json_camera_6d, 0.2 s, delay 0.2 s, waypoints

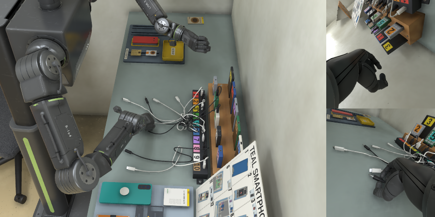R -88 68 1498, -26 43 87, 77 -45 45, 5, tips 15 27 90, 15 52 91, 5 36 62, -8 34 55, -18 33 50. L 188 -253 1548, 98 1 19, -12 -70 70, 6, tips 14 -26 90, 15 -53 92, 5 -37 62, -9 -34 55, -18 -32 50. Base. Camera 1109, 0 -71 -71
{"right": {"position": [-0.088, 0.068, 1.498], "rotation": [-0.581, -0.786, 0.212, 0.771, -0.447, 0.454], "gripper": 0.005, "thumb": [0.015, 0.027, 0.090], "index": [0.015, 0.052, 0.091], "middle": [0.005, 0.036, 0.062], "ring": [-0.008, 0.034, 0.055], "little": [-0.018, 0.033, 0.050]}, "left": {"position": [0.188, -0.253, 1.548], "rotation": [-0.140, 0.711, 0.689, -0.124, -0.703, 0.701], "gripper": 0.006, "thumb": [0.014, -0.026, 0.090], "index": [0.015, -0.053, 0.092], "middle": [0.005, -0.037, 0.062], "ring": [-0.009, -0.034, 0.055], "little": [-0.018, -0.032, 0.050]}, "base": [0.000, 0.000, 0.000]}

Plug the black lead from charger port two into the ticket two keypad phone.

{"right": {"position": [-0.088, 0.070, 1.500], "rotation": [-0.581, -0.786, 0.212, 0.771, -0.448, 0.453], "gripper": 0.004, "thumb": [0.015, 0.029, 0.090], "index": [0.015, 0.049, 0.091], "middle": [0.005, 0.036, 0.061], "ring": [-0.008, 0.034, 0.054], "little": [-0.018, 0.033, 0.050]}, "left": {"position": [0.188, -0.253, 1.549], "rotation": [-0.145, 0.710, 0.689, -0.125, -0.704, 0.699], "gripper": 0.006, "thumb": [0.014, -0.025, 0.091], "index": [0.015, -0.053, 0.091], "middle": [0.005, -0.037, 0.062], "ring": [-0.009, -0.034, 0.055], "little": [-0.018, -0.033, 0.049]}, "base": [0.000, 0.001, 0.000]}
